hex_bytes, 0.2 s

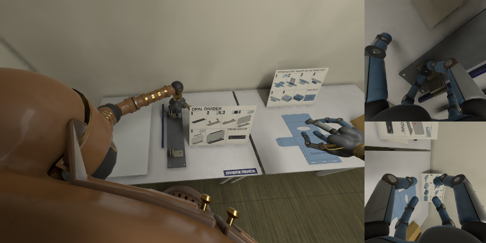R 633 570 322, -6 57 82, 68 -58 46, 65, tips 0 -42 179, 42 0 178, 0 42 179, -42 0 179. L -33 882 632, 0 100 0, 19 0 -98, 21, tips 0 20 177, 115 0 177, -10 -21 177, -116 0 177. Base. Head 26 57. Camera 922, 0 84 54, 100 0 0

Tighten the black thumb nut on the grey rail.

800800800800800800AB18008008008008008008008008008008008008008008008017FF816F737FA82281380080080081A7EE812800800800800800800800800
